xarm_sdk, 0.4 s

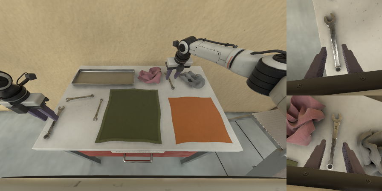R 684 -182 839, 27 5 -96, 15 -99 -1, 45. L 389 456 840, 0 0 -100, 3 -100 0, 42. Base. Head 0 52. Camera 145 0 1330, 62 0 -79, 0 -100 0
right.set_servo_cartesian([683.8, -182.1, 839.0, -179.7, -16.0, 8.7])
right.set_gripper_position(302)
left.set_servo_cartesian([389.2, 455.9, 839.8, -180.0, 0.0, 1.5])
left.set_gripper_position(280)
base.move(0.0, 0.0, 0.0)
head.move(0.1, 51.9)

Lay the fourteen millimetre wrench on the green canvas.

right.set_servo_cartesian([683.8, -182.1, 824.7, -179.7, -16.1, 8.8])
right.set_gripper_position(259)
left.set_servo_cartesian([390.0, 455.8, 823.3, -180.0, 0.0, 1.5])
left.set_gripper_position(277)
base.move(-0.2, 0.0, 0.0)
head.move(0.1, 52.1)
